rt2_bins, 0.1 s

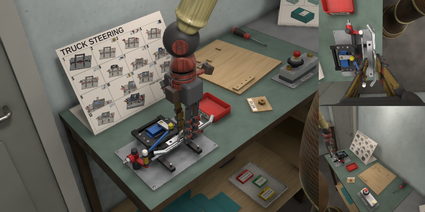R 350 373 1006, 0 -1 -100, -100 -9 1, 25. Base. Camera -200 773 1621, 68 -40 -61, -55 -83 -7

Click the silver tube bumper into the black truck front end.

0 126 130 119 128 128 128 255 128 128 128
